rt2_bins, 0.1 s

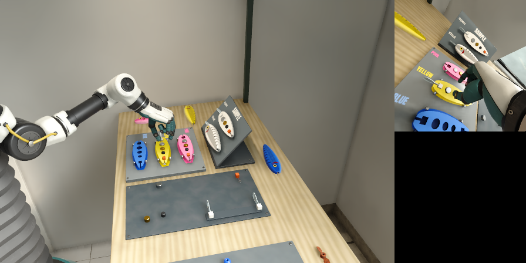R 525 -358 60, -2 -6 -100, 66 -75 3, 12, tips 15 27 125, 15 66 126, 7 42 72, -10 42 64, -22 40 59. Base. Camera -148 -978 646, 69 49 -53, 56 -82 -4

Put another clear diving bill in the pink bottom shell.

0 118 112 128 131 126 129 224 128 128 128 128 128 128 127 129 129 128 127 128 128 128 128 128 128 128
